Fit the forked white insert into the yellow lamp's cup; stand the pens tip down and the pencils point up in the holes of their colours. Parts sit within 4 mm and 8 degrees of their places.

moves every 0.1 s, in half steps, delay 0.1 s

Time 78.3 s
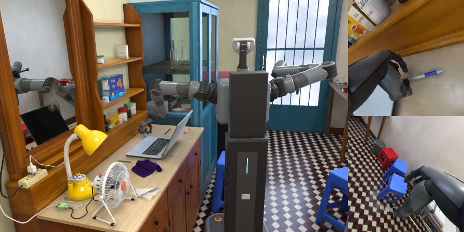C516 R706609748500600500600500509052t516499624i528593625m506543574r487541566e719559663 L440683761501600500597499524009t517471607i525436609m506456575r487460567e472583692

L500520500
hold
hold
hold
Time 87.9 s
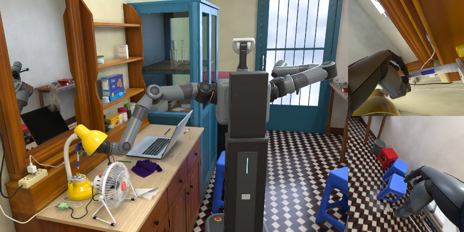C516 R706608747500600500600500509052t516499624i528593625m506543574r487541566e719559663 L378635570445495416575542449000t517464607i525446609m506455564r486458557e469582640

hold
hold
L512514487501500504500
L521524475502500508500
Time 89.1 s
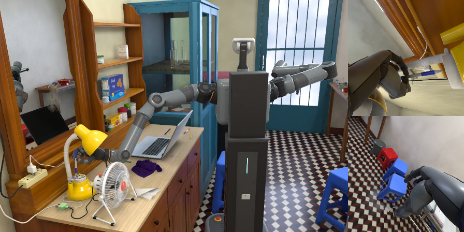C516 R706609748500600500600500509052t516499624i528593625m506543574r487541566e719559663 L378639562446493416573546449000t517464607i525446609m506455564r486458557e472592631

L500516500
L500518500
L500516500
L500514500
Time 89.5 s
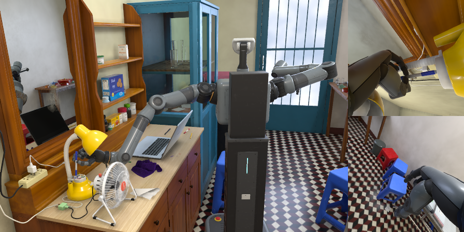C516 R706609748500600500600500509052t516499624i528593625m506543574r487541566e719559663 L378642562446493416573546449000t517464607i525446609m506455564r486458557e473594630

L500508500
hold
hold
L500510498t501498499
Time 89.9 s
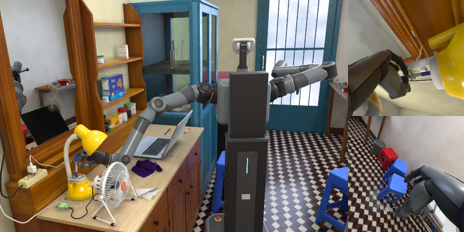C516 R706609748500600500600500509052t516499624i528593625m506543574r487541566e719559663 L378644562446493416573546449000t517464607i525446609m506455564r486458557e474596629

L500522498t501498500i500504498m500501501r500500501
L502528498t501499500i500503498m500501502r500500502
L502524498m500501503r500501502
L500514498m500500503r500501502
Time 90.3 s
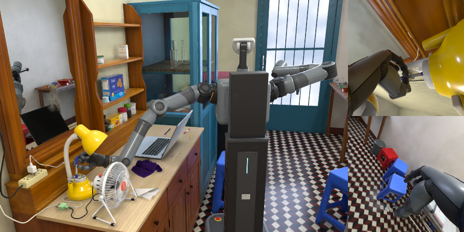C516 R706609748500600500600500509052t516499624i528593625m506543574r487541566e719559663 L378648561446493416573546450000t517465608i525446609m506456564r487458558e476600627

L500506500i500502499m500500503r500501502
Lr500500502
Lm500500502r500500502
hold
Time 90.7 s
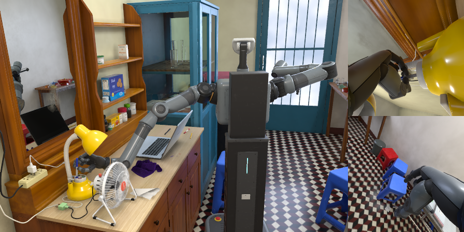C516 R706609748500600500600500509052t516499624i528593625m506543574r487541566e719559663 L378650561446493416573546449000t517465608i525446609m506456568r487459560e477603626

Lt500499500i500501499
Lt500499500i500501500m500500499r500500499
Lt500501500i500499500
Lt500502500i500498500
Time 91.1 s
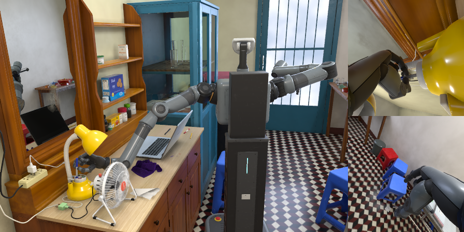C516 R706609748500600500600500509052t516499624i528593625m506543574r487541566e719559663 L378650561446493416573546449000t517465608i525446609m506456569r487459561e477603626

Lt500503500i500497500
Lt500503500i500497500
Lt500504500i500494500m500500502r500500502
Lt500502500m500500504r500501504
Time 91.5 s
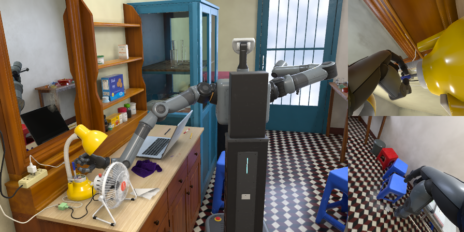C516 R706609748500600500600500509052t516499624i528593625m506543574r487541566e719559663 L378650561446493416573546449003t517468608i525443609m506456568r487459561e477603626

Lm500500505r500501505
Lm500500504
Lr500500502
Lm500500502
Lm500500501r500500501
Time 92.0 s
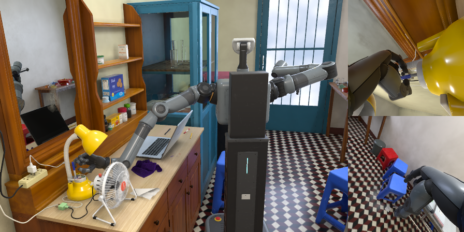C516 R706609748500600500600500509052t516499624i528593625m506543574r487541566e719559663 L378650561446493416573546449006t517470608i525438609m506456575r487460566e477603626

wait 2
L512498518t500502500i500498500e485476524
L525494538e472452541
L532484554509500492500e463418563
L538478563517498484500e463396576
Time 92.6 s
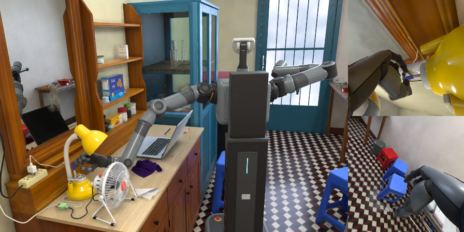C516 R706608748500600500600500509052t516499624i528593625m506543574r487541566e719559663 L381650565446493416573546449008t517471608i525437609m506456575r487460567e474598631

L539468575509492474500e475390591
L539466588492486463500
L541466595480484457500
L540466598476482456500
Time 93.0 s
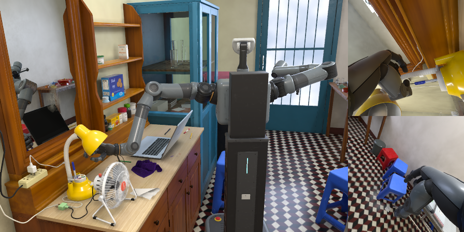C516 R706609748500600500600500509052t516499624i528593625m506543574r487541566e719560663 L389645581451507413583533455009t517472608i525436609m506456575r487460567e468575650

L539466596474482456500
L539466596474482455500
L539468596474482455500
L539468596476482454500
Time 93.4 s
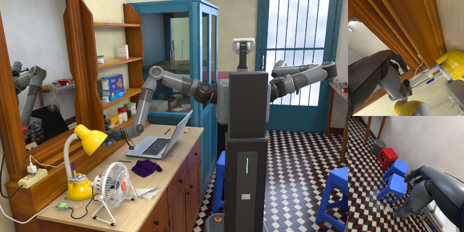C516 R706609748500600500600500509052t516499624i528593625m506543574r487541566e719560663 L400636604466503406593491466009t517472608i525436609m506456575r487460567e477554676

L537468596476482454500e553442556
L537468596474482456500e549446536
L537470596476484456500e541452511
L539472596476488456500e530456485
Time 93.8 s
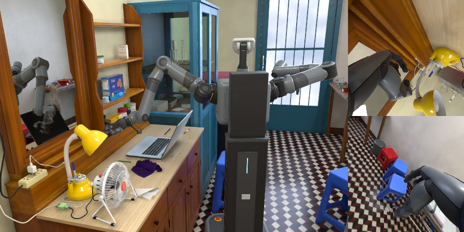C516 R706609748500600500600500509052t516499624i528593625m506543574r487541566e719559663 L407630622477495403589459481009t517472608i525436609m506456575r487460567e485545684

L541484595482496457500e519460465
L543496593491504459500e513468454
L545510593498514464500e509474449
L547518592505522466500e506480443
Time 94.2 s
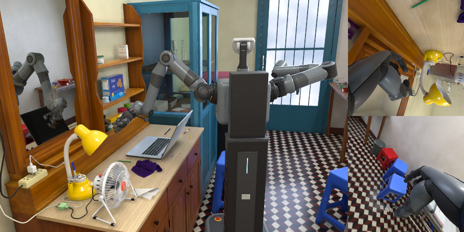C516 R706609748500600500600500509052t516499624i528593625m506543574r487541566e719559663 L418626645476491403569429489009t517472608i525436609m506456575r487460567e491534675

L547522592509526465500e503484446
L547524592511528465500e501490457
L547524592511528465500e497500460
L544524591509528467500e495504468
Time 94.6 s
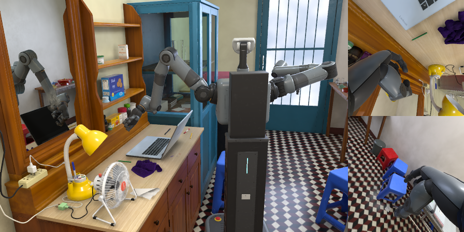C516 R706608748500600500600500509052t516499624i528593625m506543574r487541566e719559663 L426631663458504409548416474009t517472608i525436609m506456575r487460567e491532667

L544524591511528467500
L544522591511526465500
L544522591511526465500
L544524589511528467500
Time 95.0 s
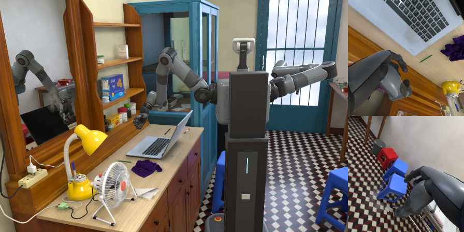C516 R706609748500600500600500509052t516499624i528593625m506543574r487541566e719559663 L436637683444524421518410461009t517472608i525436609m506456575r487460567e490533662

L544524589511528467500
L544524589511526465500
L542522589511526465500
L542522589511528465500
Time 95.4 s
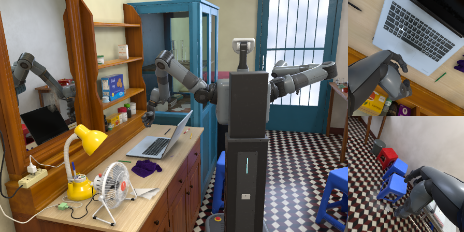C516 R706609748500600500600500509052t516499624i528593625m506543574r487541566e719559663 L445643703437545436485413453009t517472608i525436609m506456575r487460567e485538661

L542524589511528467500
L539524588511528467500
L539524588511528465500
L540524590511528465500
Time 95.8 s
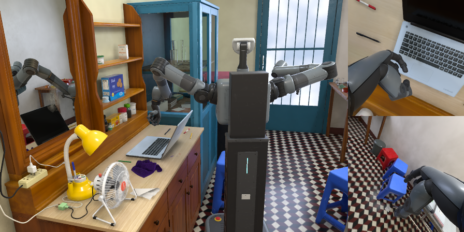C516 R706609748500600500600500509052t516499624i528593625m506543574r487541566e719559663 L456649726441568456450427454009t517472608i525436609m506456575r487460567e476551666

L540524590511526467500
L540524590511526467500
L539524588511528465500
L538524588511528465500
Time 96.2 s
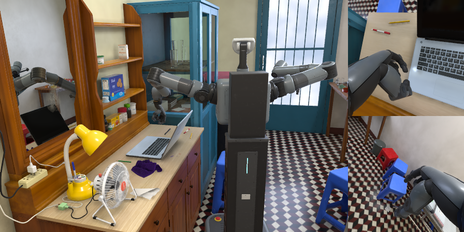C516 R706609748500600500600500509052t516499624i528593625m506543574r487541566e719559663 L465655747454585473424447462009t517472608i525436609m506456575r487460567e470567675

L538524590511528467500
L538526590511528467500
L536526590511528467500
L536526588511526467500
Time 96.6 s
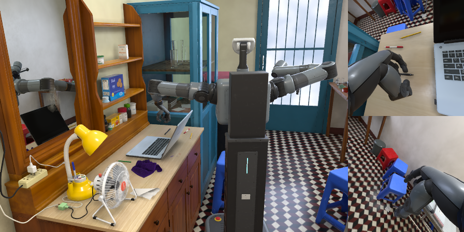C516 R706609748500600500600500509052t516499624i528593625m506543574r487541566e719559663 L474661767474596488407472478009t517472608i525436609m506456575r487460567e471587689

L528518562509518477500
L512508526504508491500
hold
hold
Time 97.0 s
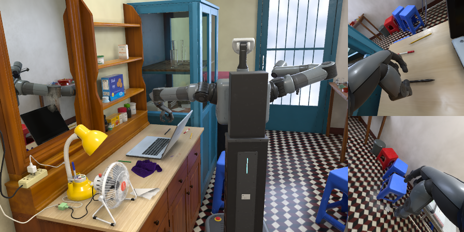C516 R706609748500600500600500509052t516499624i528593625m506543574r487541566e719559663 L480665779487599494402487488009t517472608i525436609m506456575r487460567e475594697

hold
hold
L514510534504510489500
L527520566509520476500
